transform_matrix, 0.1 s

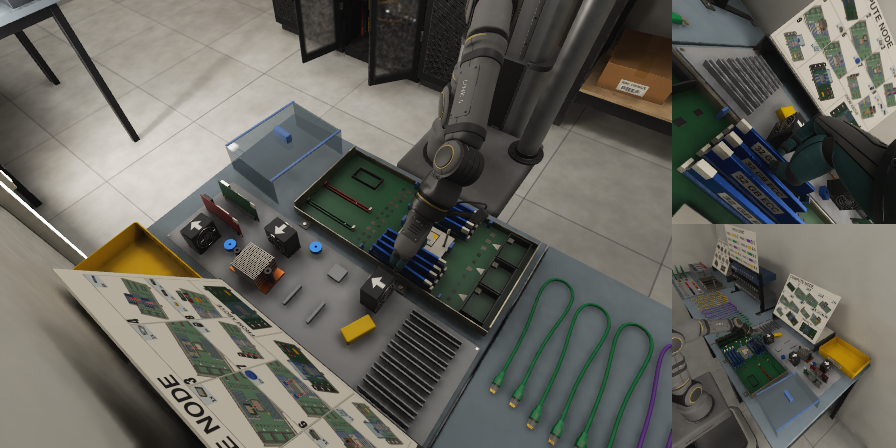R 488 113 41, 7 -11 -99, 100 -3 7, 1, tips 13 30 103, 13 50 106, 6 38 53. Base. Camera 823 269 684, -42 -40 -81, -63 77 -5
matrix: 0.040 0.997 0.069 0.488 0.993 -0.032 -0.115 0.113 -0.112 0.073 -0.991 0.041; gripper: 0.001; thumb: 0.013 0.030 0.103; index: 0.013 0.050 0.106; middle: 0.006 0.038 0.053
base: 0.000 0.000 0.000

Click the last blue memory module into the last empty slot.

matrix: 0.040 0.997 0.070 0.489 0.993 -0.032 -0.115 0.113 -0.112 0.074 -0.991 0.048; gripper: 0.004; thumb: 0.013 0.028 0.104
